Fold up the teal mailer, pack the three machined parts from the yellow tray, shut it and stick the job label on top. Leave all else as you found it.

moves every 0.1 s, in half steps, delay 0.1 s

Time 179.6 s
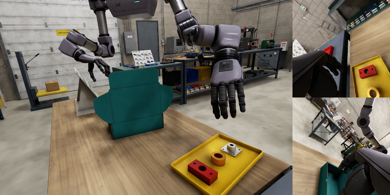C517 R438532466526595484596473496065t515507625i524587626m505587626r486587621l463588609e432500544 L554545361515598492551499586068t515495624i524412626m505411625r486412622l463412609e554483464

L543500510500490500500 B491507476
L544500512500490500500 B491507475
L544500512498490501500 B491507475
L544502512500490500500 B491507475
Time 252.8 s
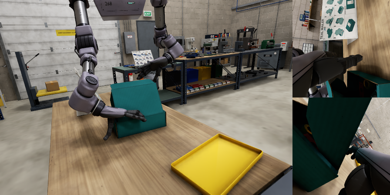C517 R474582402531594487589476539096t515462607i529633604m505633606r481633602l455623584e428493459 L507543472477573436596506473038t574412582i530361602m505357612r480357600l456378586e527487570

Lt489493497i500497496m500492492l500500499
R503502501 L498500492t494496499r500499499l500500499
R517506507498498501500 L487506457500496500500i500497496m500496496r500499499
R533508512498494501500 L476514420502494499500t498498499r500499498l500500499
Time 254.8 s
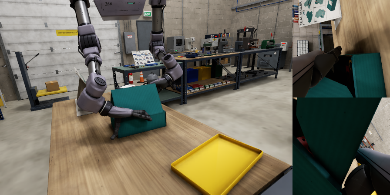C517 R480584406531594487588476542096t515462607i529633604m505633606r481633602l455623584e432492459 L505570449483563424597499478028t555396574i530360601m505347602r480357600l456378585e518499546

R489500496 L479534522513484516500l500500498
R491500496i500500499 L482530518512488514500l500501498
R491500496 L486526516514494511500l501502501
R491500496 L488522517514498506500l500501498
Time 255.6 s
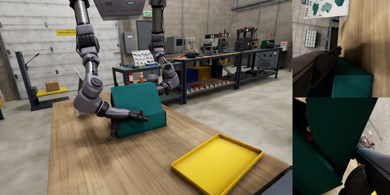C517 R477584405531594487588476542096t515462607i529632604m505633606r481633602l455623584e431492458 L500580455482571432598516490028t555396574i530360601m505347602r480357600l456378582e518499546

R498500501 Lr500498497l500501503
Lr500500499l500500501
R501500502 L493494517502502499500r500501500
R505500502 L484484544504504498500r500501501
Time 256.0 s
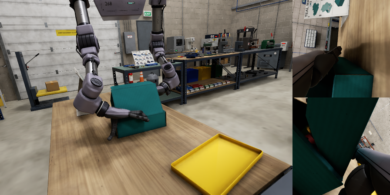C517 R477584405531594487588476542096t515462607i529632605m505633606r481633602l455623584e430492458 L500580455482571432598516490028t555396574i530360601m505347602r480355597l456378585e518499546

R507500505 L481472556503506496500
R507500505 L488462547503506496500
R508500503 L498446523504508496500
R507500501 L508426503506512495500
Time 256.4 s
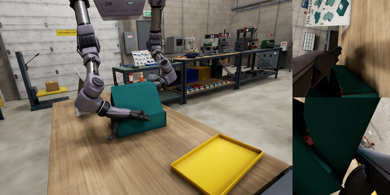C517 R478584406531594487588476542096t515462607i529632605m505633606r481633602l455623584e431492459 L497572466480573435598514486028t555396574i530360601m505347602r480356597l456378585e512494557

R505500502i500501499 L512416489506514495500
R504500503500502500500 L514416479504512496500
R504500503 L518436469504508498500
L520464454
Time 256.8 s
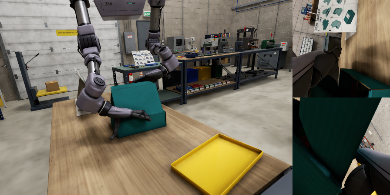C517 R479584406531594487588476541096t515462607i529633604m505633606r481633602l455623584e432492460 L499555463478577440597511478028t555396574i530360601m505347602r480356598l456378585e513495556

L517490453
L510518470497500499500
L504534487496500497500
R497502499 L503536496496500497500
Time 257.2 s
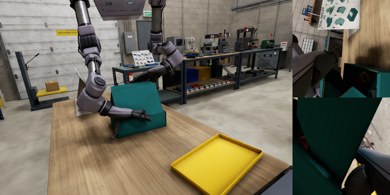C517 R479584406531594487588476541096t515462607i529633604m505633606r481633602l455623584e432492460 L503554456477577440597511477028t555396574i530360601m505347602r480356598l456378585e515497551

R495500498 L500532500495500498500
R492500497i500499501 L499532503495500498500
R493500499 L501532502496500497500
R494500496 L502534499495500498500
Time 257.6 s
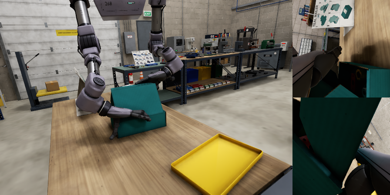C517 R478584406531594487588476541096t515462607i529633604m505633606r481633602l455623584e431492459 L503561455478575437597508476028t555396574i530359601m505347602r480356597l456377585e516498549

R492500497 L501532497494500496500
R491500496 L502532495494500496500
R492500497 L502526495
L501512497499498498500l501502502
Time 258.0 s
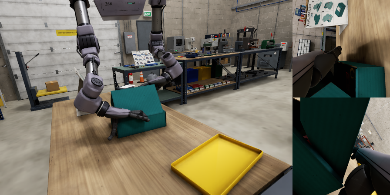C517 R476584405531594487588476541096t515462607i529632605m505633606r481633602l455623584e430492458 L503569454479572434597506476028t555396574i530359600m505347602r480356598l455376583e517499547

L500504500499498498500
Ll501503504
hold
R497494499503498501500 Ll501503504
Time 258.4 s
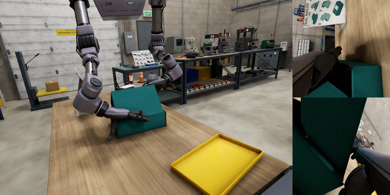C517 R476584405531594487588476541096t515462607i529632605m505633606r481633602l455623584e430492459 L503570454480571433597505476028t555396574i530359600m505347602r480356598l455377584e517499547

R493484499508498503500
R490478503515500508500 L501504497
R490480512522500513500 L501506497
R492480520521500510500 L501508497l501503503
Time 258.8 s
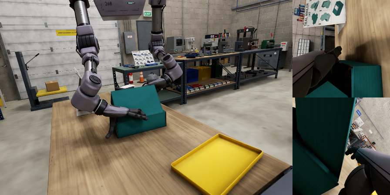C517 R475581406528596493589477540096t515462607i529632605m505633606r481633602l455623584e430492459 L503570454480572433597505476028t555396574i530359600m505347602r480356598l456378585e517499547

R490476525 L503510496497498499500
R490480530 L503512496
R492486524498500501500 L504516498502500499500
R495490516 L500518496504496503500
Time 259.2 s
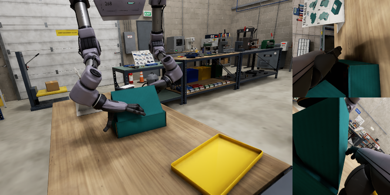C517 R472576411524597502590477538096t515462607i529632605m505633606r481633602l455623584e430496466 L503572454480571432597505477028t555396574i530359600m505347602r480356598l456378585e517499547

R497496513497498499500 L492522502504490507500
R498500510 L487524509504484512500
R497500508i500500499 L483522511505482513500
R496500511497498499500 L484522508505484511500
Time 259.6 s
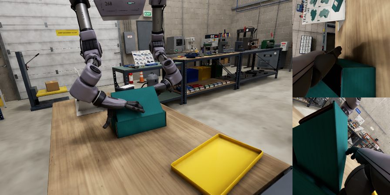C517 R472574413524597500590478538096t515462607i529632605m505633606r481633602l455623584e429498471 L502576454481571432598510483028t555396574i530359600m505347602r480356598l456378585e518499546

R496498513495498498500 L487518505506490508500
R493498517495498498500 L485522510512494510500
R491498522492498497500i500500501 L481530516520492512500
R490502525492498497500 L478534518524492512500
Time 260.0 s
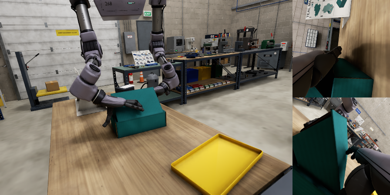C517 R471573415525597498590477538096t515462607i529633603m505633606r481633602l455623584e428499475 L499581457480572434598519491028t555396574i530359600m505347602r480356598l456378585e518499546

R489506528492498497500i500499502 L478530518523494511500
R492508520 L486520512517496507500l501502503
R496508513i500497503 L494510505
Ll500501501
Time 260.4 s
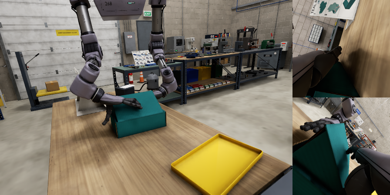C517 R469573419528596493589477538096t515462607i529634603m505633606r481633602l455623584e426501483 L495587461476579444596528499028t555396574i530359600m505347602r480356598l456380587e516500543

Ri500496503
hold
R494506510 L499502498503500501500l500499499
R489510519i500496503 L500504500505502502500
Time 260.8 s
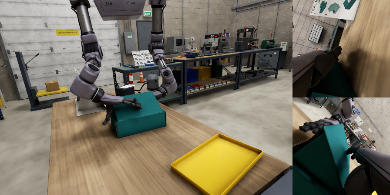C517 R469573419528596494589476538096t515462607i529634604m505633606r481633602l455623584e426501483 L495588461476580445596529499029t555396574i530359600m505347602r480356598l456380587e516500543

R486514525496498502500 L497506504
R487520527i499495503 L495504507504500500500l500499499
R490522525 L495502512
R492522520i499493505 L496500513
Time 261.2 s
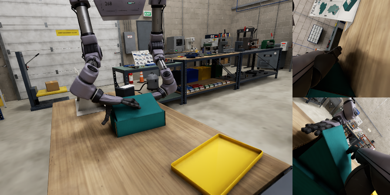C517 R467575423529595493590476537096t515462607i529635602m505633606r481633602l455623584e425502487 L494589463475581447596529498029t555396574i530359600m505347602r480356598l456379586e516500542

R492524520i499493505 L496498520501498502500l500499499
R489526523 L496494529
R488524529i499492506 L506484539i500498497
R488520529 L522472554
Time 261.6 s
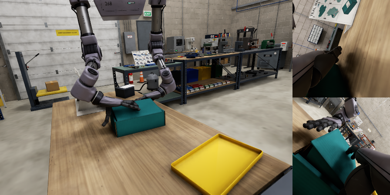C517 R466578426529596493590476537096t515462607i529632604m505633606r481633602l455623584e424502488 L493588468475581447596529499029t555396574i530359600m505347602r480356598l456378585e516499545

R490514530 L535464556
R488510535 L539462541
R488508533i500497503 L538462530
R488508529 L538460526
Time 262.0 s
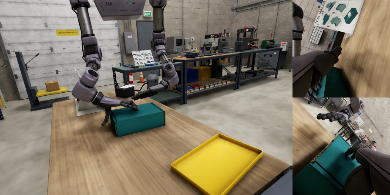C517 R464580433528596493589476538096t515462607i529630606m505633606r481633602l455623584e423503493 L500580478475581447596529499028t555396574i530360601m505347602r480356598l456378585e521494558

R492496520i500498502 L542458526
R496480509i500498502 L546456524
R499458503i500499500 L549452527
R502436499i500503498 L553448525
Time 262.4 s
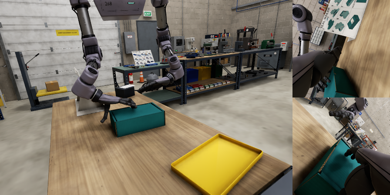C517 R462577436528596493589477539096t515462607i529628608m505633606r481633602l455623584e422503498 L510571484475581447596529499028t555396574i530360601m505347602r480356598l456378585e532489567

R501440497i500504497 L541458520
R502470499 L520480508
R497492499i500502498
hold
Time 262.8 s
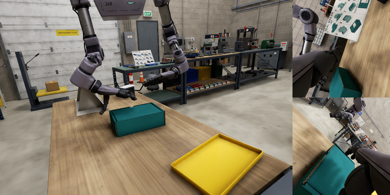C517 R462568436527596492589478539096t515462607i529632605m505633606r481633602l455624584e423503503 L516564487474581447596530499028t555396574i530360601m505347602r480356598l456378585e545481572

hold
hold
R501458497i500498502m500498502r500498502l501497503
R500420500t500504503i499495505m500495505r501494505l501495507
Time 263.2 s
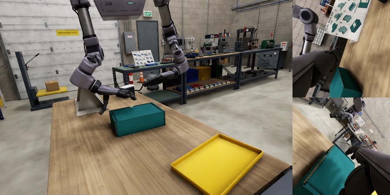C517 R462567436527596492589478539096t515462607i529632604m505633606r481633602l455623584e423503503 L516564487474581447596529499028t555396574i530360601m505347602r480356598l456378585e545481572

R501442502t500507506i499492508m500491508r501491508l502492509
R500480500t500509509i499490509m500489509r501490509l502492508
Rt500512508i499489509m500489509r501489509l502491508
Rt500511506i499488508m500489508r501489508l502490508
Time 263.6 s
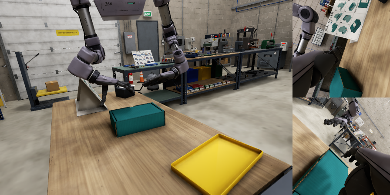C517 R462556436527596492589478539096t515472615i528622614m505622616r482622612l458613596e424503505 L516564487474581447596529499028t555396574i530360601m505347602r480356598l456378585e545481572

Rt500511505i499488508m500489508r501489507l502490507
Ri499488507m500488507r501489507l502490506
Ri499489506m500488505r501489505l502491505
Rt499503501i499489504m500488502r501488503l502492504 B498503499
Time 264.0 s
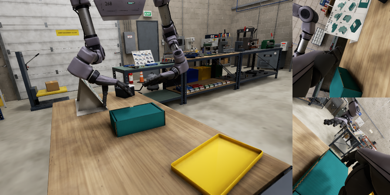C517 R462556436527596492589478539096t516483621i526608623m505608625r484608621l461600604e424503505 L516564487474581447596529499028t555396574i530360601m505347602r480356598l456378585e545481572

Rt499504502i499489502m500489500r501488501l501495503 B495509496
Rt500504502i499490501m500489500r501489500 B491518492
Rt500506503i499491500m500489500r501490500 B486527488
Rt500508502i499491499m500489500r501490500l501496502 B481535485
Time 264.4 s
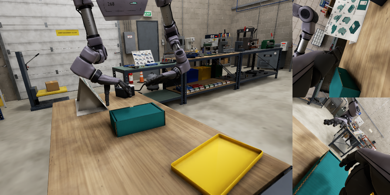C517 R465556439527596492590478538094t515486622i525595626m505595625r485595622l462596606e427503508 L520564490474581447596529497028t555396574i530360601m505347602r480356598l456378585e549481574

Rt500510502i499490500m500489500r501489500l501494502 B478541482
Rt500511501i499490500m500489500r501489500l502491503 B475546480
Rt500511500i499489500m500489500r501489500l502491502 B472553477
Rt500508499i499489500m500488500r501489500l502491501 B471557476
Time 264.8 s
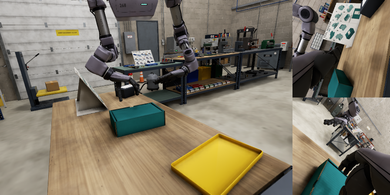C517 R480556455527596490592478532065t515500625i524581626m505580625r486580622l464587610e447503527 L538564501470581449595529491028t555396574i530359601m505347602r480356598l456378585e573481584

Rt500509500i499489500m500488500r501489500l502490500 B470559475
Rt500510500i499489500m500493500r501490500l502490499 B469561474
Rt500511500i499495500m500495500r500495500l502491500 B469560474
Rt500511500i500495500m500497500r500496500l502491500 B469559474
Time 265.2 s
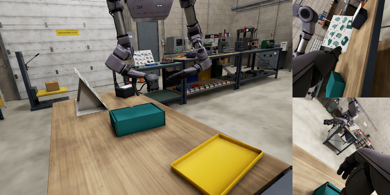C517 R496557470526596488594478525045t515510625i522570626m505569625r487569622l466575609e466503541 L558564512467581452594529485028t555396574i530359601m505347602r480356598l456378585e595481591

Rt500511500l501495500 B471556475
Rt500511500l501496500 L500500500 B472555476
Rt500503500i500498500m500499500 B474550479
Rt500510498i500494498m500497499 B476544481
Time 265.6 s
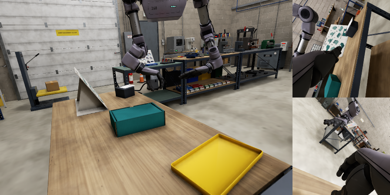C517 R517557486525596486596477518028t515523625i522566626m505566625r488566622l468568610e495503562 L582564523463581454593529477028t555396574i530359600m505347602r480356598l456378585e628481599

Rt500502500i500500499m500499500 B480538484
Rt500504500i500500499 B484530487
Rt500499500i500504501m500502500r500501500 B488522490
Rt500501500 B493513494
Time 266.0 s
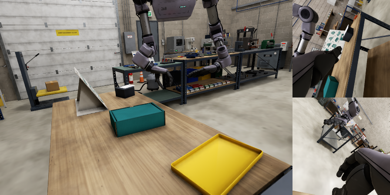C517 R528557493524596485597478513023t515527624i522565625m505565625r487566622l468568610e509503570 L594564528461581456592529473028t555396574i530359600m505347602r480356598l456378585e644481602

Rm500501500 B497505498
hold
Rr500499500
hold
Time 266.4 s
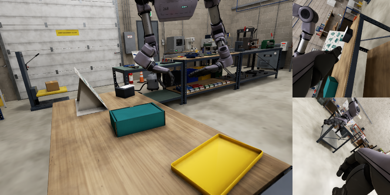C517 R528556494524596485597478513024t515527624i522567625m505567625r487567622l468568610e511503571 L595564528461581456592529473028t555396574i530359600m505347602r480356598l456378585e646481603

hold
L500502500
R500510500e500510500 L500510500e500510500
R500526500e500526500 L500526500e500526500
R500540500e500538500 L500538500e500538500
